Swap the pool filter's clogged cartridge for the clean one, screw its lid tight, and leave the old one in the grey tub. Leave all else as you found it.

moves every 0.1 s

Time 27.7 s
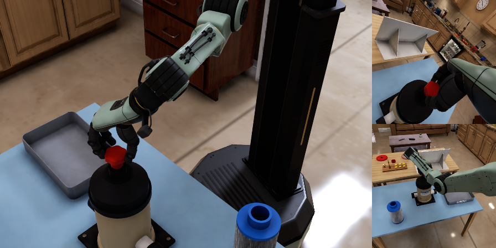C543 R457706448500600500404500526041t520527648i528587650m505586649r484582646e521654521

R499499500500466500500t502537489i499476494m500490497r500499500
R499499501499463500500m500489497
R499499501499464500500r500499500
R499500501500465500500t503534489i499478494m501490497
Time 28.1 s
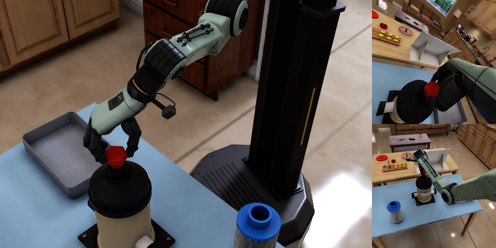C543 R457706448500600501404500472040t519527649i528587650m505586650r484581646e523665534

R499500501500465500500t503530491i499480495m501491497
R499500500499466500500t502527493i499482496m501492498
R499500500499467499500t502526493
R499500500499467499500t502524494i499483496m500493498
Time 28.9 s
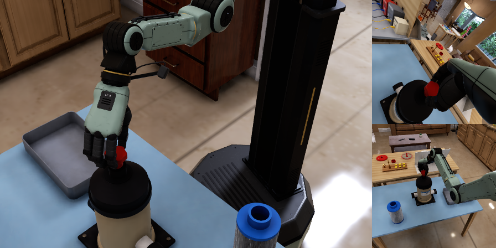C543 R457706448499600500475500403041t520526649i528587650m505585650r484581646e514668544

R499500499500467499500t501529492i499481495
R499500499500467499500
R499500499500467499500t502528492
R499500499500468499500
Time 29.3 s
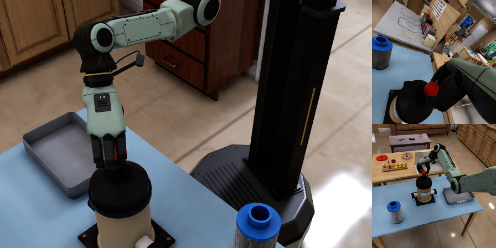C543 R457706448499600500525500403041t520526649i527586650m505585650r484581646e504660540

R499500499500470499500
R499500499500471499500t501523495i499486497m500494498
R499500499501473499500t500509498i500495499m500498499
R499500499501477499500t499500500i500501500m500501500
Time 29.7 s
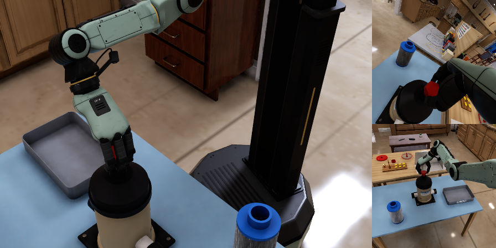C543 R457706448499600500563500422042t521525649i528587650m505585650r484581646e494646531

R500500499500483499500t499499500r500501500
R500500500500491500500i500501500m500501500r500502500
R500500500500501500500t499500500m500502500
R500500500500512500500t499499500i500502500m500503500r500503500
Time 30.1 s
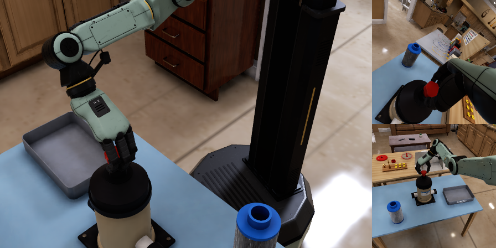C543 R456706448500600500568500427046t520523649i528588650m505587650r484582646e491640528

R500500500500518499500t499497499i500504500m500504500r500504500
R501500501500520499500t499496499
R500500501500523500500t500497500i500501500r500503500
R501500500500529500500t500500501r500505500
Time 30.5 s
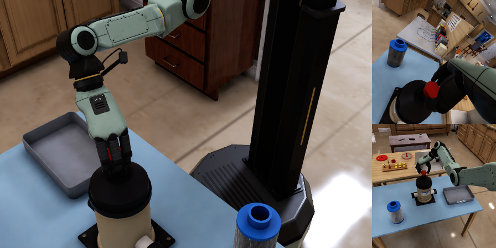C543 R456706448500600500539500408053t520519648i528592650m505590650r484587646e497652535

R501500500500532500500t500501500r500505500
R501500500500533500500t500502500
R501500500500533501500
R500501500500534501500
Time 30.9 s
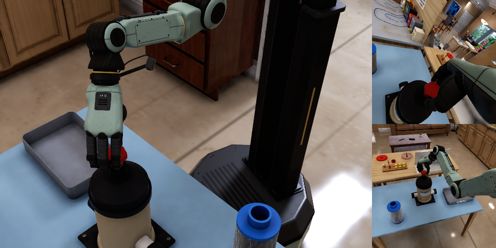C543 R457706448500600500488500401051t520521649i528591650m505590650r484591646e508664542

R500501500500534500500
R500500499500532500500
R500500499501532501500
R500501500501533501500
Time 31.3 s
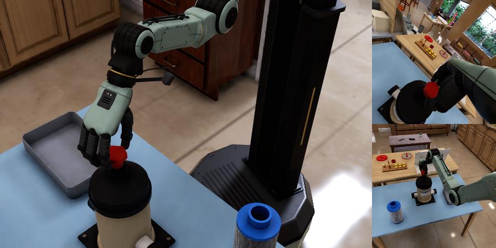C543 R456706448501600500441500419051t520521649i528591650m505590650r484591646e517669544

R501501500500532501500
R501500499500532501500
R500500499501533501500
R500500499501533500500
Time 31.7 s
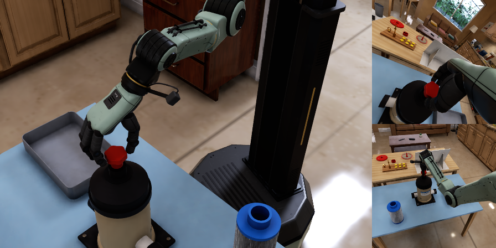C543 R457706448500600499409500458051t520521649i528591650m505590650r484591646e522668540

R500500500501534500500
R500501500502534500500
R501500500502535500500
R501500499501535500500
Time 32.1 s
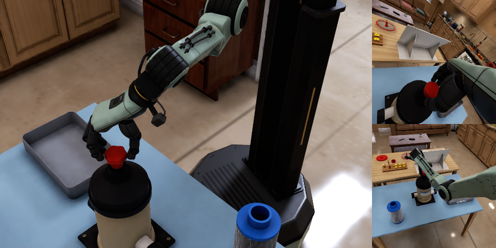C543 R457706448500600499401501510051t520521649i528591650m505590650r484591646e522661529

R500500499501534500500t500501500i500498500m500499500r500498500
R500500500502531500500t500505500i500494500m500495500r500495500
R500499500502526500500r500495500
R500499500501516500500t500505500i500494500m500495500r500495500
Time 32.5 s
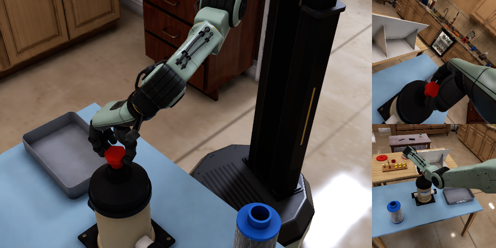C543 R456706448500600500414500551045t519524649i528587650m505587650r484586646e519647516

Ri499496499m500499500r500495500
R501499501500491500500t502519496i499489497m500495498
R501499501500479500500t503532491i499482495m500492497
R501499501500474500500t503537488i499478494m500490497
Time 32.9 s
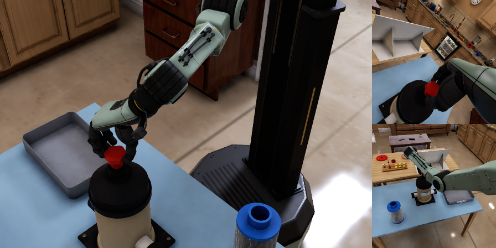C543 R457706447500600500406500535041t520527648i527587650m505586649r484582646e520651519

R500499501500470500500t502537488i499476494m501489497r500499500
R499499501500465500500m501488497r500498500
R499499501500463500500
R499499501500463500500t502535489
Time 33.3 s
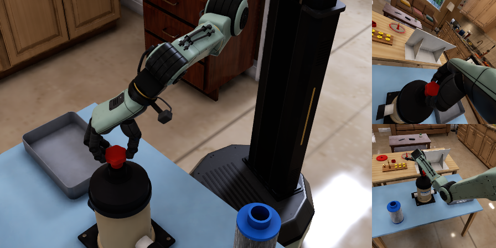C543 R457706447500600501401500483040t520527648i527587650m505586650r484580646e523663531

R499499501500464500500t502532490i500478494m501490496
R499499501499465500500t501529492i500481495m501491497
R499499501499466500500t501526493i500483496m500492497
R499499501499467499500t501524494m500492498
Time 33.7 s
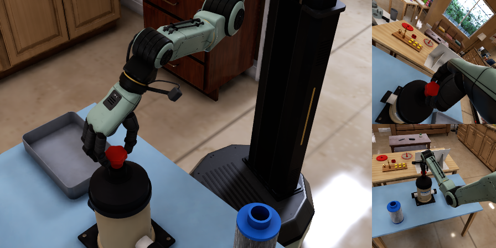C543 R457706448500600501424500436041t520527649i528586650m505586650r484580646e521669541

R498499501500467499500t501523494i499484496
R498499500500467500500
R499499500499467500500t501524494
R499499501499467499500t501528493i499482496
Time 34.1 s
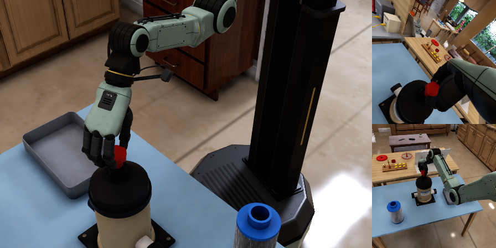C543 R457706448499600501464500407041t520526649i528586650m505585650r484580646e516668544

R498499500500467499500t501530491i499481495m501491497
R498499500500466499500
R498499500499466499500
R498499500500467499500t501530491
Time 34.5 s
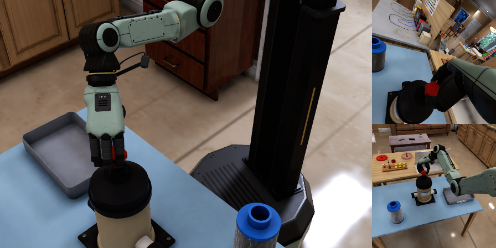C543 R457706448500600500515500401041t520526648i527586650m505585650r484580646e506662541

R498499499500469500500t501531491
R499499499500469500500
R499499499500470500500t500522495i500486497m500494498
R498500499500474499500t500507499i500496500m500498500
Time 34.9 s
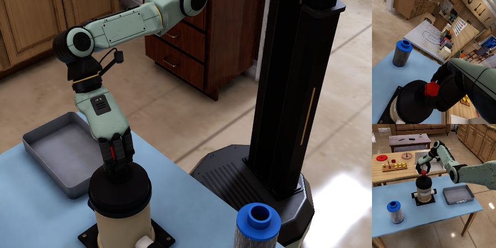C543 R457706448500600500557500418041t520526649i528586650m505585650r484580646e496649533

R498500499500478499500t501500500i500501500m500501500
R499499499500485500500t500499500r500501500
R500500499500493500500i500501500m500501500r500502500
Rt498500500m500501500
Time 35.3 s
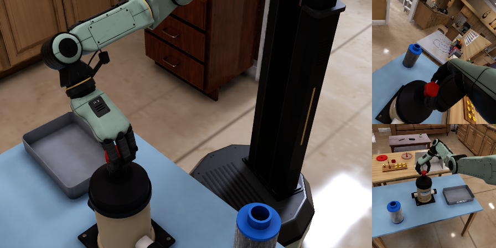C543 R457706448500600500571500430045t522523649i528588650m505586650r484581646e490639527

R500499500500499500500t498498500i500503500m500504500r500504500
Rt498497500i500504500r500504500
Rt499497499i500503500
Ri499500500r500503500
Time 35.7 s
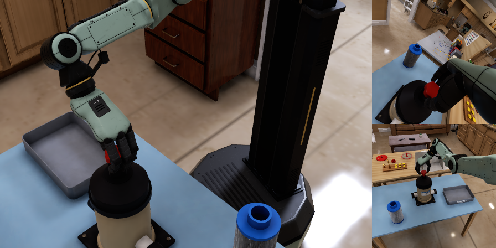C543 R457706448500600500572500430052t520520648i528592650m505590650r484586646e490638527

R499500500500506500500t500500499r500505500
R499500501500514500500t500501500r500506500
R500500501500519500500r500504500
R501500501500520500500
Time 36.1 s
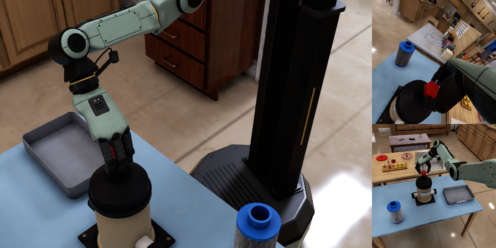C543 R456706448500600500554500416051t520521648i527590650m505590650r484591646e494646531

R501500500500524500500
R500501500500530500500m500501500
R500501500500532500500
R501500500500533501500
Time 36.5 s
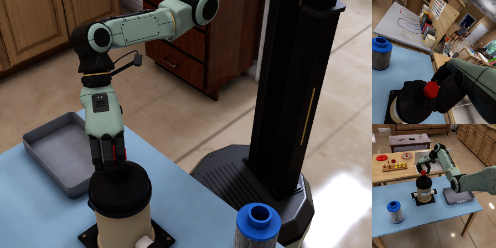C543 R456706448501600501512501401051t520521648i527590650m505591650r484591646e503659539

R501500500500533501500
R501500500499533501500
R500500499500533501500
R500500499500533500500
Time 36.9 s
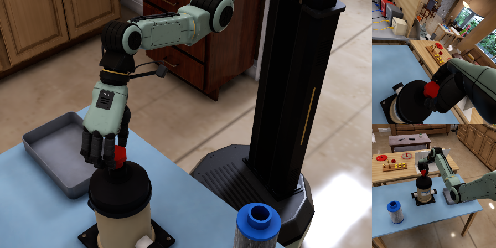C543 R457706448501600500461500408051t520521648i527590650m505591650r484591646e513667544

R500500499500533501500
R500501500501532501500
R501500500501532501500
R501500499500532501500
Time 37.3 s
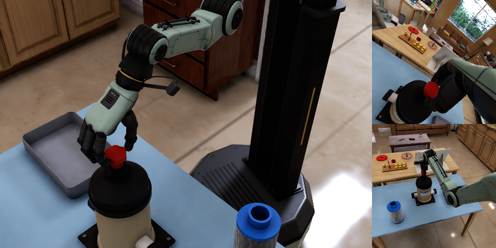C543 R457706448500600499421500438051t520521648i527590650m505591650r484591646e520669542

R500500499501532501500
R500500499501533500500
R500500499501535500500
R500500500501535500500
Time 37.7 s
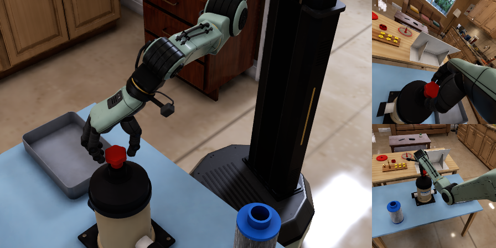C543 R456706448501600499401500486051t520521648i527590650m505591650r484591646e523665535

R500500500501535500500
R501500500502535500500
R501500499502533500500t499502501i500497500m500498500r500498500
R500500499501530500500t499505501i500494500m500495500r500495500
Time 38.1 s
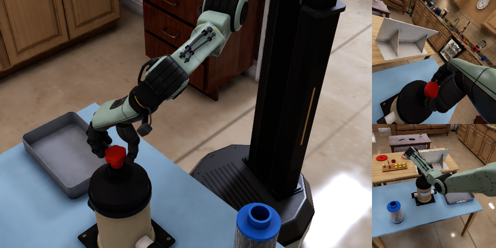C543 R457706448500600499407500537049t520522649i527589650m505590650r484590646e521654522

R500499500501525500500i500494500r500495500
R500499501501514500500t500505500i500499500m500495500r500495500
R501499501501502500500t501502499i500497499m500499500r500495500
R501499501501488500500t502517497i500489498m500496499r500495500
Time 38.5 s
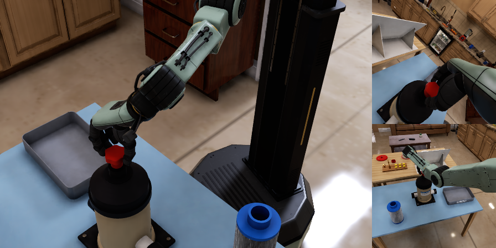C543 R456706448500600500413500550044t519524649i527587650m505586650r484584646e519646515

R500499501500478500500t503531491i500481495m500493497
R500499501500473500500t503539487i499476493m500490496
R500500501500468500500
R499499501500464500500i499475493m501489497r500498500
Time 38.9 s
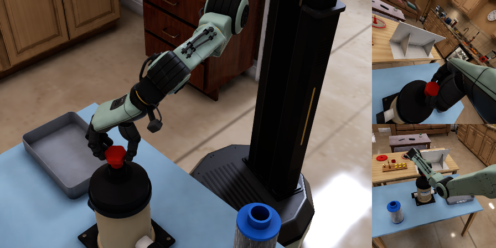C543 R457706447500600501400500508040t520527648i527587650m504586649r484581646e522658526

R499499501500463500500t503536488
R499499501499464500500t502535489i500476493m501490497r500499500
R499499501499465499500t502532490i499478494
R499499500500465500500t501528493i499481496m500492498
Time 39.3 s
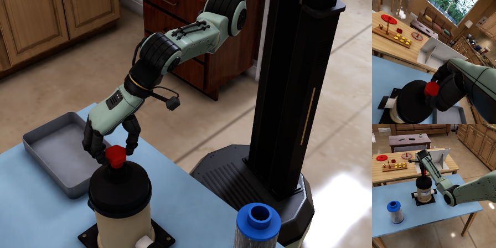C543 R457706448500600501411500454040t520527649i528587650m505586649r484580646e522667538

R498499500500466500500t501525493i499482496
R498499501499467499500t501523494i500483496m501493498
R498500501499467499500t501521495i500485497m501494498
R498500500499467500500t501522495i499484497
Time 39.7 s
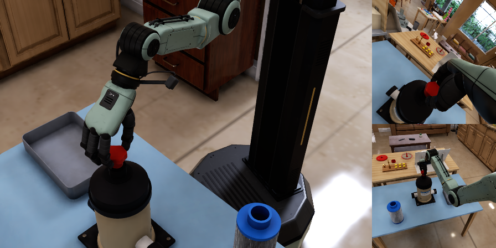C543 R457706448500600500445500417041t519526649i528586650m505586650r484580646e518669543

R499500500500468500500t501525494i499482496m500493498
R499500500500468499500t501527493
R498500500500467499500t501526493
R498500500500466499500
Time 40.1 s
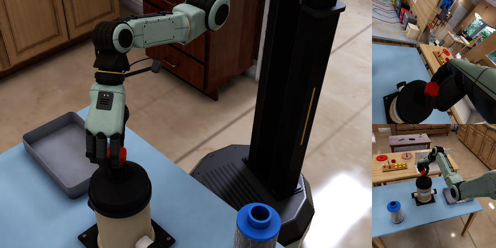C543 R457706448499600500492500400041t519526649i528586650m505585649r484580646e511666543

R498500500500465499500
R499500499500466499500
R499500499500470499500
R499500500500474499500
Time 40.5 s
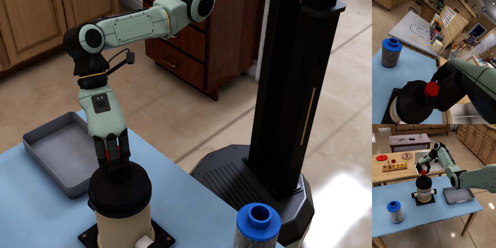C543 R457706448500600500539500408041t519526649i528586650m505585650r484580646e500656537

R499500499500475500500
R499500499500475500500t503534490i499478494m501490497
R499499499500478500500t503537488i499476493
R499499499500482499500m501489497
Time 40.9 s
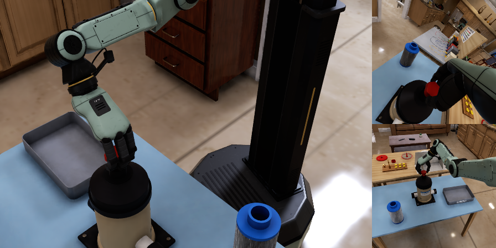C543 R457706448500600500568500427040t519527649i528586650m505585650r484580646e492643529

R499498499500485499500t504537488
R500497499500491500500
R500496499
R500496500500499500500
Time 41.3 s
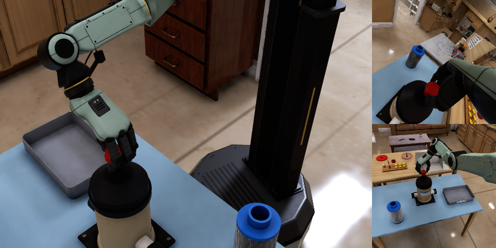C543 R457705448500600500576500435040t519527649i529586650m506586650r484580646e489634525

hold
hold
Rt504535488
R500498500
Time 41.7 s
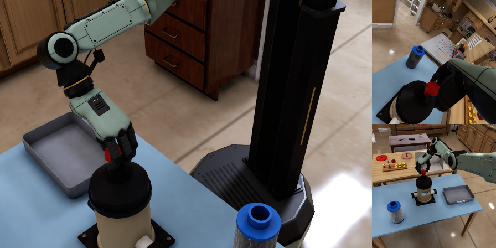C543 R457704448500600500576500435040t519527648i529586650m506586650r484580646e488634525

R500491500
R500486503500501500500
R501485509500503500500t505537488i498475493
R502488515500504500500
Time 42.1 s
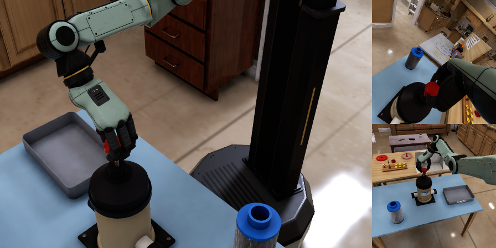C543 R457699450500600500574500433040t519527648i528586650m506586650r484580646e490639528

R503489518500505500500
R504494523500507499500t505536489i498476493
R504501528500509499500
R504504531501510500500t505534489
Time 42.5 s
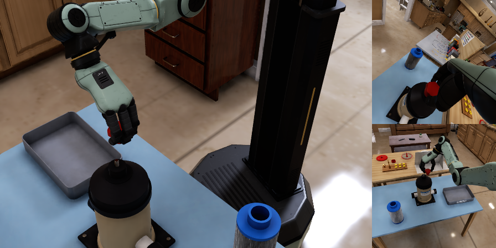C543 R458697461500600500566500425040t519527648i527586650m505586650r484580646e495652537

R505511533501512500500
R506520536500516499500
R506527535500518499500
R505529531501518500500
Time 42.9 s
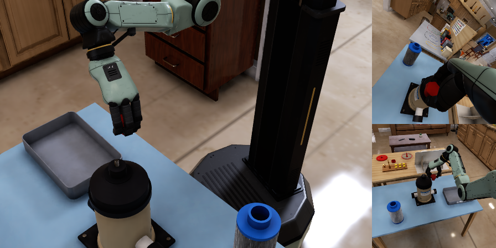C543 R461706476500600500545500411040t520527648i527586650m505585650r484580646e505668552

R504530527501518500500
R503530524500518500500
R503530522500518500500
R504530521500518500500
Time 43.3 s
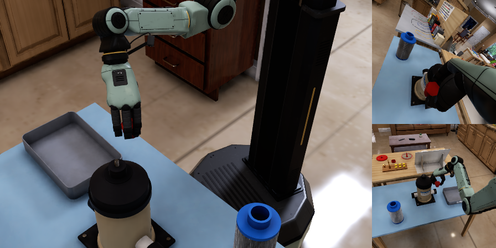C543 R462719487500600500518500402040t520527648i527586650m505585650r484580646e517677565

R504531520500518500500
R503531519500518500500
R503532518501518501500
R503532517501518501500t503534489
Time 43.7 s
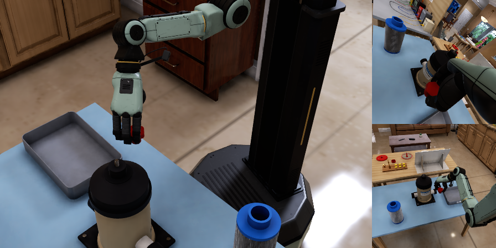C543 R463733495500600500490501401040t520527648i527586650m505585650r484580646e529683575

R504533517500518501500
R503534517500518501500
R503536517500518501500
R503538516500518501500
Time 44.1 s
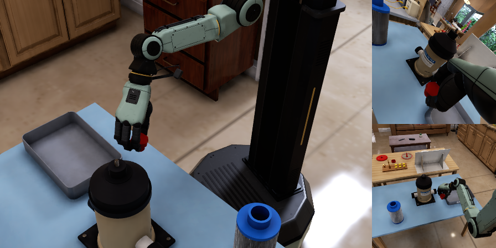C543 R465749503500600500463500407040t519527648i527586650m505585650r484580646e539685582

R504541517500518501500
R504544517500517501500
R504547516500516501500
R504548514500515500500
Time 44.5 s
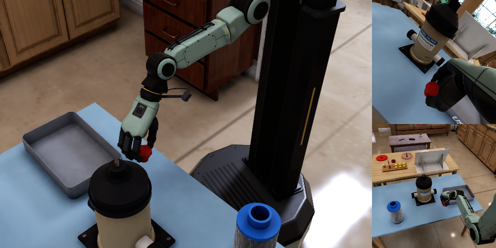C543 R466769510501600500440500420040t519527648i527586650m505585650r484580646e545686586

R503543510500511500500
R501533504500506501500
R500523501
R500515500t503531491i500479494m501490496
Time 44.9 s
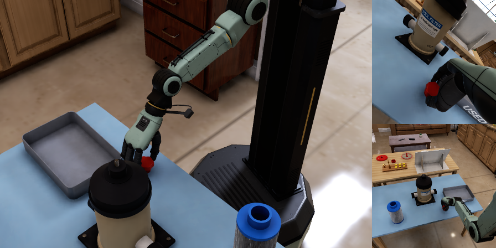C543 R467782512500600500433500425040t519527648i527586650m505585650r484580646e544686585

R500508500t501514497i500490498m500496498
Rt500499500i499500500m500500501
Ri499501500m500501500r500501500
Rm500501500
